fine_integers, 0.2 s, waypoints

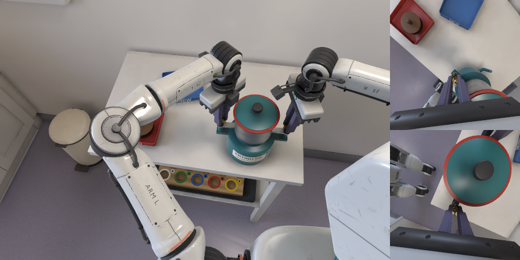R 486 25 170, 0 0 -100, 97 22 0, 15. L 496 230 169, 0 0 -100, 74 -67 0, 15. Base. Camera 49 233 890, 48 9 -87, 10 -99 -5
48584,2455,17027,-19566,-24532,38,1470,49628,23044,16944,28686,12799,-10,1472,0,0,0

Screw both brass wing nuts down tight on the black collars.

48403,2344,16935,-19480,-24600,3,0,49462,22963,17009,28665,12848,44,0,-17,7,-1
